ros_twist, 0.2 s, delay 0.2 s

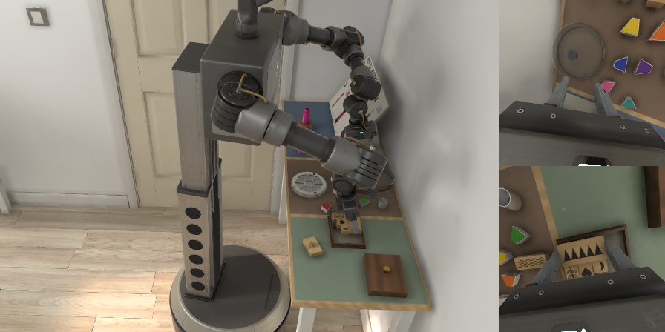R 465 -69 42, 31 6 -95, 18 -98 0, 82. L 481 247 113, 33 -1 -94, -93 -18 -33, 47. Base. Camera 315 -1300 1285, -14 75 -65, 98 21 3

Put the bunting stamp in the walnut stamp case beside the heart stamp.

right_twist: {linear: {x: -0.001, y: 0.000, z: -0.012}, angular: {x: 0.00, y: 0.00, z: 0.00}}
right_gripper: {position: 0.072}
left_twist: {linear: {x: 0.000, y: 0.000, z: 0.000}, angular: {x: 0.00, y: 0.00, z: 0.00}}
left_gripper: {position: 0.047}
cmd_vel: {linear: {x: 0.000, y: 0.000}, angular: {z: 0.00}}
